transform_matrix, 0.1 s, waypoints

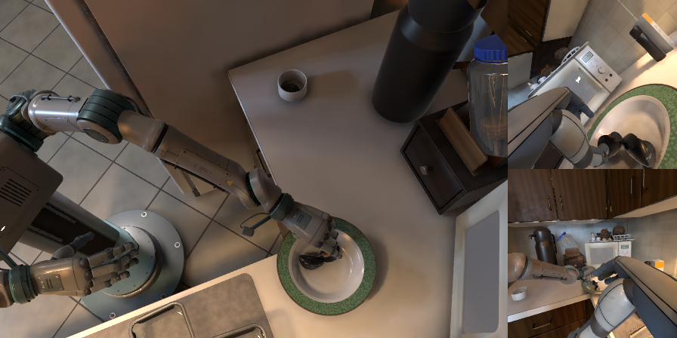R 456 37 1185, 7 77 -63, 94 16 31, 93, tips 15 -10 122, 21 103 119, 4 105 123, -13 105 119, -28 101 98. L 825 256 995, 55 2 -84, -83 15 -54, 28, tips 15 -14 122, 15 -79 123, 7 -34 79, -8 -30 73, -17 -30 63. Camera 831 41 1889, -25 33 -91, 88 46 -8
right matrix: -0.340 0.938 0.070 0.456 0.613 0.165 0.772 0.037 0.713 0.306 -0.631 1.185; gripper: 0.093; thumb: 0.015 -0.010 0.122; index: 0.021 0.103 0.119; middle: 0.004 0.105 0.123; ring: -0.013 0.105 0.119; little: -0.028 0.101 0.098
left matrix: -0.117 -0.828 0.548 0.825 -0.989 0.150 0.016 0.256 -0.095 -0.540 -0.836 0.995; gripper: 0.028; thumb: 0.015 -0.014 0.122; index: 0.015 -0.079 0.123; middle: 0.007 -0.034 0.079; ring: -0.008 -0.030 0.073; little: -0.017 -0.030 0.063

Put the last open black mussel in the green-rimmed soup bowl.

right matrix: -0.340 0.938 0.071 0.455 0.614 0.165 0.772 0.037 0.712 0.306 -0.631 1.185
left matrix: -0.117 -0.831 0.544 0.731 -0.988 0.151 0.018 0.250 -0.097 -0.535 -0.839 1.060; thumb: 0.015 -0.015 0.122; index: 0.015 -0.080 0.122; middle: 0.007 -0.036 0.086; ring: -0.009 -0.031 0.078; little: -0.017 -0.032 0.070
